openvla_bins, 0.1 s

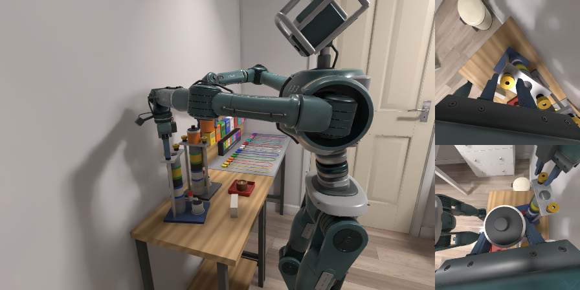R -42 -82 1027, -4 96 -28, -99 0 15, 59. L -190 28 936, 6 95 31, -23 -29 93, 39. Base. Camera 608, -5 -95 -31

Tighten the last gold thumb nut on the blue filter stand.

128 128 128 128 128 128 93 128 128 128 128 126 128 41 128 128 128
